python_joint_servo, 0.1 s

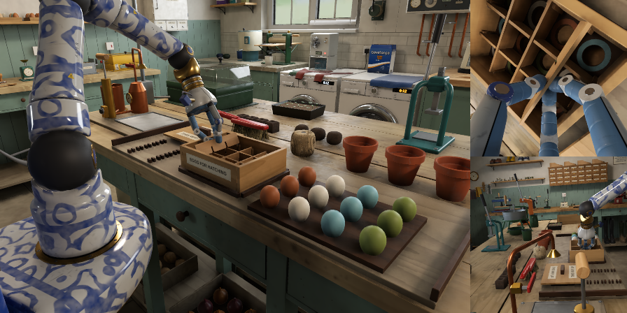R joints -44 29 -50 105 -9 63 -71, 462 -81 91, -14 -48 -86, 27 82 -50, 0, tips 0 -11 147, 6 4 146, -5 4 146. Torso joints 484. Base. Camera -300 -538 386, 83 43 -36, 46 -89 -2
arm.servo_j([-0.774, 0.501, -0.878, 1.827, -0.152, 1.103, -1.247])
arm.gripper.move(0.000)
arm.move_thumb(0.000, -0.011, 0.147)
arm.move_index(0.006, 0.004, 0.146)
arm.move_middle(-0.005, 0.004, 0.146)
torso.move(0.484)
base.move(0.000, 0.000, 0.000)

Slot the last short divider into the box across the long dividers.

arm.servo_j([-0.768, 0.514, -0.872, 1.827, -0.143, 1.097, -1.240])
arm.move_thumb(0.000, 0.003, 0.139)
arm.move_index(-0.009, -0.005, 0.135)
arm.move_middle(0.009, -0.006, 0.136)
